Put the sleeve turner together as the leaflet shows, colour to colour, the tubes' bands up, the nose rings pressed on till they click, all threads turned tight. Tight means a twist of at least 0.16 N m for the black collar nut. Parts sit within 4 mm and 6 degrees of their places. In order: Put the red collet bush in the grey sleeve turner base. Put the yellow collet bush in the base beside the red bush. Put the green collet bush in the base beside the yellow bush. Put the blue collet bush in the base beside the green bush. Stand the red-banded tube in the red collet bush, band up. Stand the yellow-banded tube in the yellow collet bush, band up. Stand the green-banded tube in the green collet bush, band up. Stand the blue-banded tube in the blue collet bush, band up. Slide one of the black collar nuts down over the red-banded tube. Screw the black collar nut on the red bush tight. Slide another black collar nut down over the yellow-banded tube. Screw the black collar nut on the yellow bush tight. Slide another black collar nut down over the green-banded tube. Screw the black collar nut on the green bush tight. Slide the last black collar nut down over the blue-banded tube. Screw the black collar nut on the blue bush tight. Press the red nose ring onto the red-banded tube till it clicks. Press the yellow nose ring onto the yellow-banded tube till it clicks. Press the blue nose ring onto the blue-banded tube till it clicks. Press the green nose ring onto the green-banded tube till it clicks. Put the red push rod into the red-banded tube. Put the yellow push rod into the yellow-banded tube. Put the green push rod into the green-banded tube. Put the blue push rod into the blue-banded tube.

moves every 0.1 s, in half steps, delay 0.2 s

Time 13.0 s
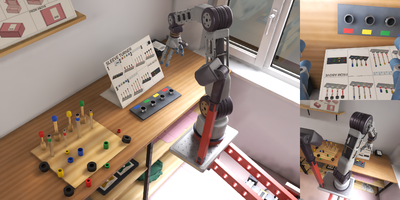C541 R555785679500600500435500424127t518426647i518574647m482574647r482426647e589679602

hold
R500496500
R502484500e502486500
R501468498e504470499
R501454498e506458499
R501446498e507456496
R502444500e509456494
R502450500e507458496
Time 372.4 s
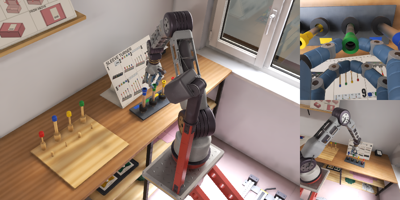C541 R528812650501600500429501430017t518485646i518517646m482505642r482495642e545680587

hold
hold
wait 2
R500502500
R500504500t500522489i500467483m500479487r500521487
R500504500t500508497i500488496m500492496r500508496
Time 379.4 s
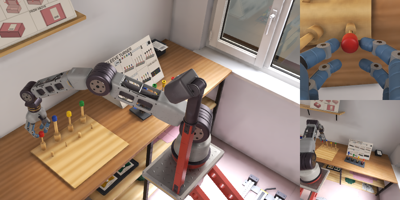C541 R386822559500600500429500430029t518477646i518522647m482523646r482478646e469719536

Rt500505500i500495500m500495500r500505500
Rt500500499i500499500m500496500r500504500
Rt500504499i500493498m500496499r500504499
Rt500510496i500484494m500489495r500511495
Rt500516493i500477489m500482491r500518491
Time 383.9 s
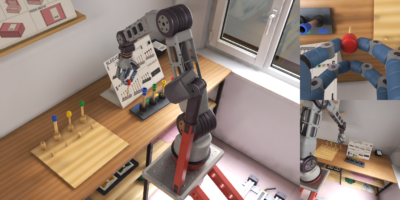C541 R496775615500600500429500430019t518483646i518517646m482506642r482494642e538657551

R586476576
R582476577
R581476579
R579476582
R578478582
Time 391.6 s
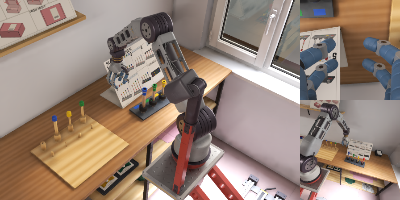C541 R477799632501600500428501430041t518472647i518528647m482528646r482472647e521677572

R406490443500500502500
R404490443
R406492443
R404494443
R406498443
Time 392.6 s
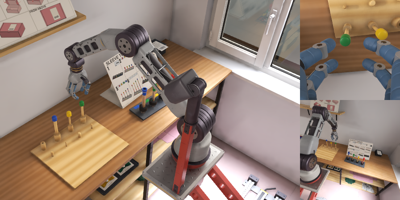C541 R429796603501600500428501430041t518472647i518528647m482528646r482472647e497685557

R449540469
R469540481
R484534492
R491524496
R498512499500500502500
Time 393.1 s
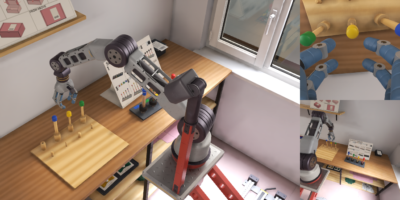C541 R415805594501600500428501430041t518472647i518528647m482528646r482472647e487695554

hold
hold
hold
R502516500498498500500
R503532497
R503544497
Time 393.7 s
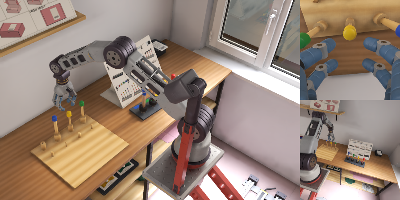C541 R414807594500600500428500430041t518472647i518528647m482528646r482472647e486697554

R501542498t500502500i500498500m500499500r500502500
R500536500m500498500r500503500
R500524500t500507498i500490498m500490498r500511497
R500510500t500502500i500498500m500498500r500502500
Rt500505498i500493498m500494498r500507498
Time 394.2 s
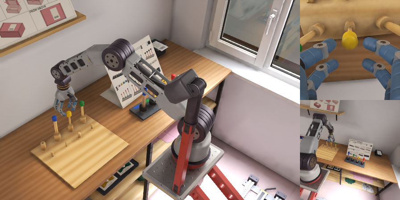C541 R415817593500600499429500430038t518473647i518527647m482527646r482473647e484702555

Rt500499501i500503501m500503501r500497501
R500500500t500500501i500500501m500500501r500500501
Rt500503501i500498501m500498501r500502501
hold
Rt500505500i500495500m500495500r500505500
Rt500505500i500495500m500496500r500505500
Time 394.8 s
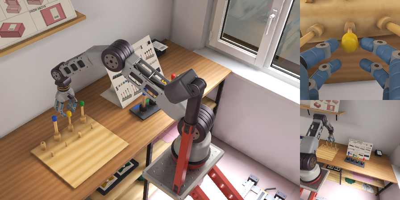C541 R415818593500600499429500430029t518477647i518522647m482522646r482479647e483702555

Rt500505500i500495500m500496500
Rt500503499i500496499m500497499r500503499
Rt500508497i500487495m500490496r500511496
Rt500514493i500478490m500482492r500518491
Rt500516493i500476489m500482492r500519491
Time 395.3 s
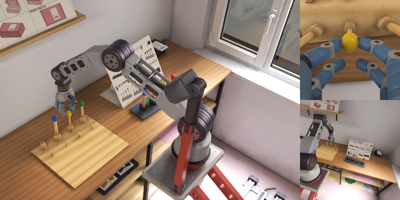C541 R415818593500600499429500430021t518482647i518519647m482516646r482485646e483702555

Rt500517493i500475489m500487494r500513494
R500492500
R500482500
R500464500
R500454500
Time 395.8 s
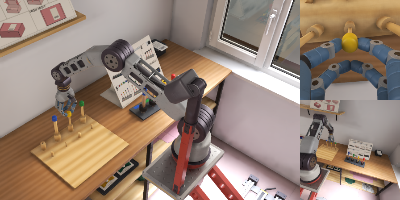C541 R415818593500600499429500430018t518483646i518517646m482506642r482495642e483702555

R500448500
R500452500
R500464500
R500478500
hold
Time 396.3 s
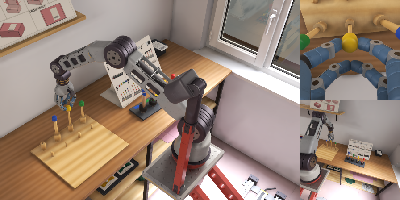C541 R415807593500600499429500430018t518483646i518517646m482507642r482495642e486696554

hold
hold
R517490504
R537480509
R561472516
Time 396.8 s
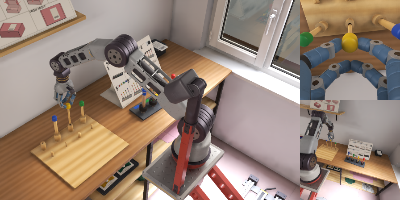C541 R415804593500600499429500430018t518483646i518517646m482507642r482495642e487695553

R577474519
R594472523
R601470525
R603468526
R603468525
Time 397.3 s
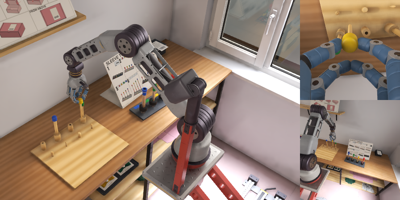C541 R433797598500600500429499430018t518483646i518517646m482507642r482495642e497683554

R603470525
R605470526
R604468530
R603468533
R599468536
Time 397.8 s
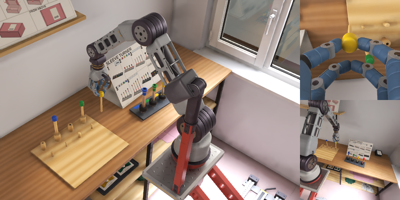C541 R459789604499600500429499430018t518483646i518517646m482507642r482495642e514670555

R598468540
R595466545
R594466547
R591466552
R588468557
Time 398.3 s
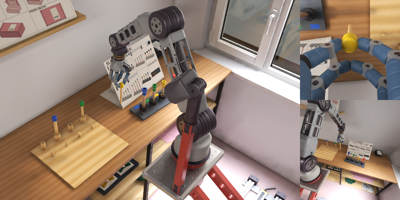C541 R484781614499600500429499430018t518483646i518517646m482507642r482495642e530661555

R585468562
R584466566
R581466569
R577466572
R574468575
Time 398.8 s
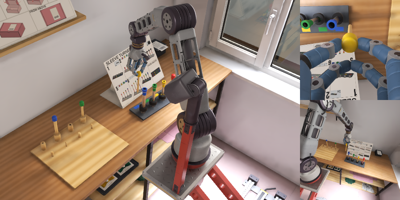C541 R506773629500600499429499430018t518483646i518517646m482507642r482495642e541659558

R574470577
R573476579
R573482581
R573496581502500500500
R571512580
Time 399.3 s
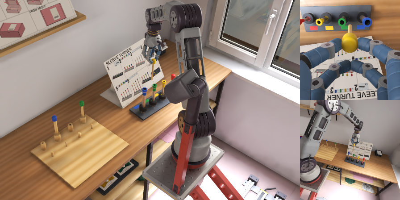C541 R525765649500600499429499430018t518483646i518517646m482507642r482495642e549661565

R560534568
R546550553
R528554530
R514550515
R505538505
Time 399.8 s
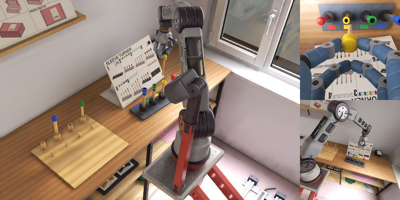C541 R540772665500600500429500430018t518483646i518517646m482507642r482495642e554670579

R502526501
R500510502
hold
R500500500
hold
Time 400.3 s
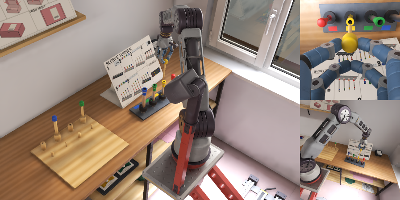C541 R542779667500600500429500430018t518483646i518517646m482507642r482495642e555674583

hold
R503502495
R506506492
R508506492
R507506494
R503506497
R500510500
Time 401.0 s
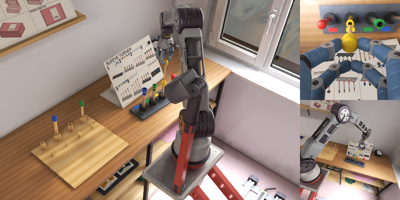C541 R543780665500600500429500430018t518483646i518517646m482507642r482495642e555673582

R500510500
R500512498
R500512498
R500512500
hold
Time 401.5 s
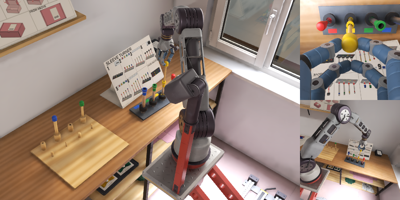C541 R543782665500600500429500430018t518483646i518517646m482507642r482495642e555673583

hold
hold
R500520500
R500540500
R500562500
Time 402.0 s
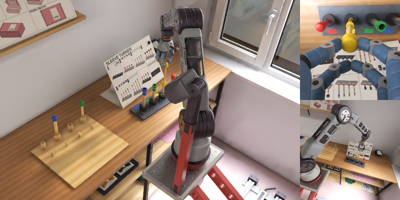C541 R543784665500600500429500430018t518483646i518517646m482507642r482495642e555674583

R500568500
R500578500
R500576500
R500566500
R500552500t500513495i500482493m500491496r500508496
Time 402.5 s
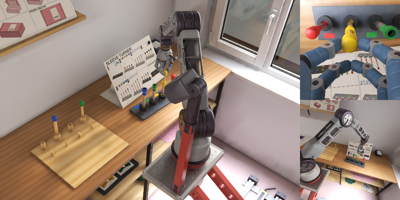C541 R543800665500600500429500430018t518483646i518517646m482507642r482495642e554680589

R498534500t500504499i500494498m500497499r500503499
R500522500t500499500i500501500m500501500r500499500
R500508500
Rt500499500r500499500
Ri500500499m500501500
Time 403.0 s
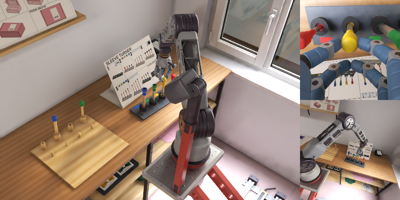C541 R543810665500600500429500430022t518482647i518519647m482508643r482494643e553686594

Rt500497500i500502500m500503500r500497500
Rt500493500i500507500m500510502r500490502
Rt500491500i500509501m500514503r500483503
Rt500495500i500506500m500514503r500484503
Rr500489502
R500496500m500506501r500494501
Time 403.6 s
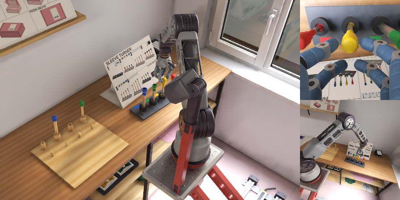C541 R543811665500600500429500430034t518475647i518525647m482516644r482485644e553686594

R500478500
R493462496
R465458484
R435468468t500499499i500501500m500502500r500498500
R412480458t500499499
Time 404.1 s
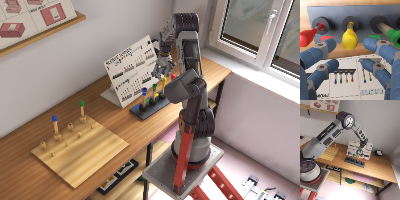C541 R543807665500600500429500430039t518473647i518527646m482526646r482474646e553684592

R402488454t500499500
R398492451
R398492451
R398494451
R398494451
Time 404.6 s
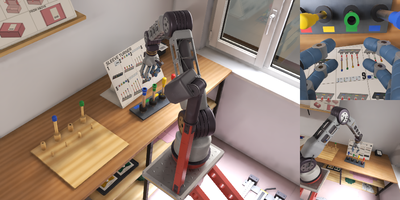C541 R522801655500600500429500430041t518472646i518528646m482528646r482472646e543678585

R399494450
R398494451
R398494451
R398494451
R399494450
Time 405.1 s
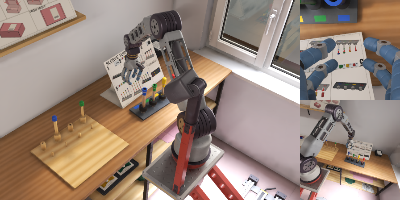C541 R496800642500600500429500430041t518472647i518528646m482528646r482472646e530677577

R398496451
R398494451
R398494451
R398494451
R398496451
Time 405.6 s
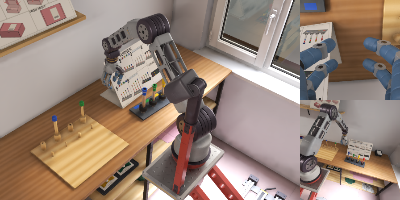C541 R467798629500600500429500430041t518472647i518528646m482528646r482472646e514679569

R398496451
R400500452
R407506457
R421512462
R439520469
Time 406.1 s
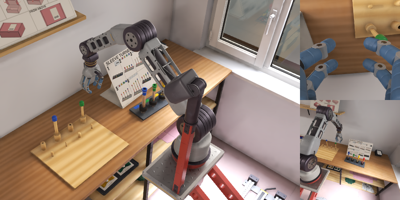C541 R444797618500600500429500430041t518472647i518528646m482528646r482472646e504684564

R458526479
R475524490
R488520495
hold
R500504500
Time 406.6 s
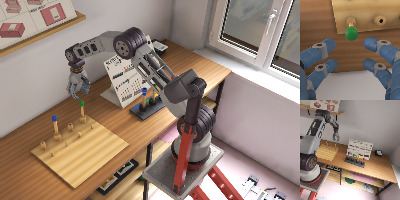C541 R429803611500600500429500430041t518472647i518528646m482528646r482472646e495692562

R500500500
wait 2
R500510500
R502526500
R502542500
R500546500
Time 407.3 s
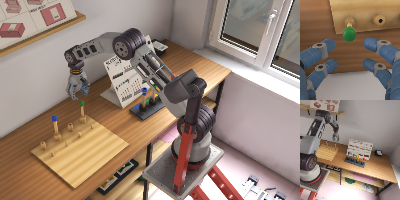C541 R429804611500600500429500430041t518472647i518528646m482528646r482472646e494692562

R500540500t500504500i500497500m500497500r500503500
R500530500t500503499
R500516500t500508498i500488497m500489497r500512497
Rt500501500i500498500m500498500r500502500
Rt500503500i500495499m500495499r500505499
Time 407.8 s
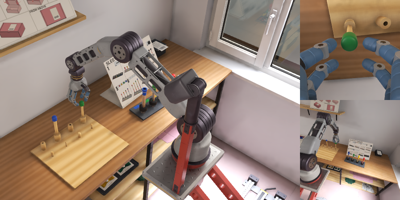C541 R429814610500600500429500430036t518474646i518526646m482526646r482474646e492697564

Rt500507499i500491498m500490498r500510498
Rt500501501i500499501m500499501r500501501
Rt500502501i500499502m500499502r500501502
Rt500497501i500504502m500500502r500501502
Rm500497501
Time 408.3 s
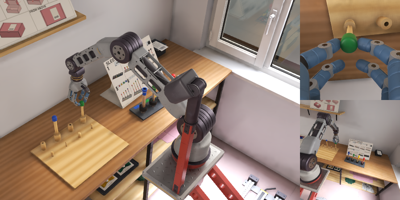C541 R429815610500600500429500430022t518480646i518518645m482516644r482484645e492698564

Rt500502499i500497499m500498499r500502499
Rt500510497i500486496m500490496r500510496
Rt500502500i500498500m500498500r500501500
Rt500501500i500498499m500499500r500501500
Rt500507498i500489496m500494498r500507498
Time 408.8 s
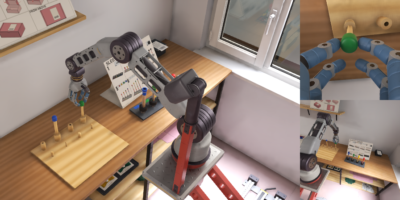C541 R429815610500600500429500430021t518481646i518518646m482514645r482486645e492698564

Rt500513495i500480492m500484493r500516493
Rt500515494i500478491m500482492r500518491
R500498500t500516493i500478490m500486493r500514493
R500492500i500478491
R500480500t500516494m500487494
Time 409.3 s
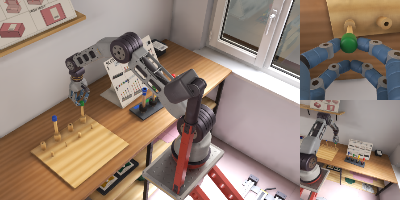C541 R429815610500600500429500430019t518482646i518516646m482506643r482495643e492698564

R502464500
R502452500
R500446500
R500454500
R500466500
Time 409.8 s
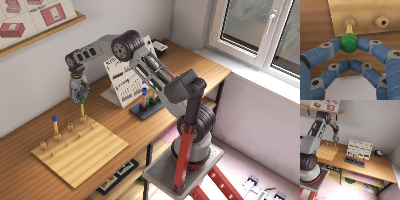C541 R429808610500600500429500430019t518482646i518516646m482506643r482495643e493694563

R500480500
hold
hold
hold
R517490502
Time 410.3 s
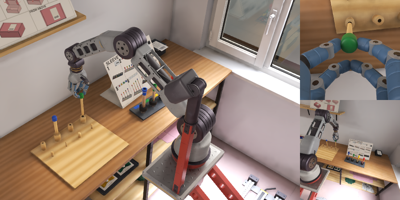C541 R429801610500600500429500430019t518482646i518516646m482506643r482495643e495690561

R537478501
R564468503
R581470501
R597466503
R606464503
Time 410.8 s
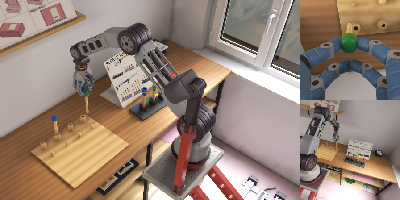C541 R438796611500600500429500430019t518482646i518516646m482506643r482495643e500685561

R610462504
R608464505
R609462507
R608462511
R605460518
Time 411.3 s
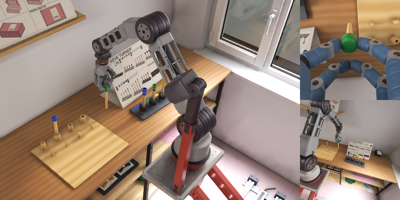C541 R465787612499600500429500430019t518482646i518516646m482506643r482495643e517669558

R603460525
R601458535
R597458542
R591456552
R586456559
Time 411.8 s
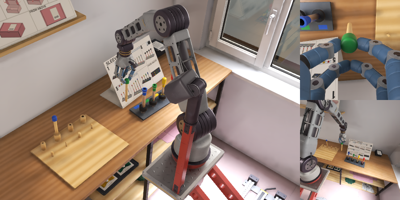C541 R491777618499600500429500430019t518482646i518516646m482506643r482495643e534659554

R582458569500502498500
R578458574
R576462576
R575472579
R569492574
